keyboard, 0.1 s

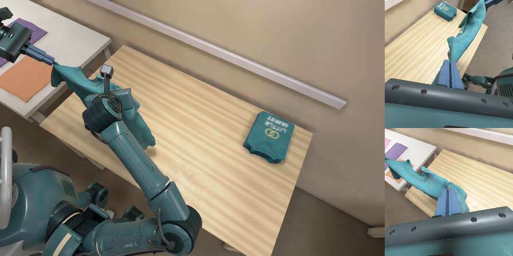R -214 539 397, -16 63 76, 98 -1 22, 3. L -453 543 527, 77 63 -11, -14 0 -99, 2. Base. Camera 1844, 3 89 46, 100 -3 0

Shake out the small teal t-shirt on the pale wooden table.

R> f2 s1 k1 e4 x1 L> f2 q1 j1
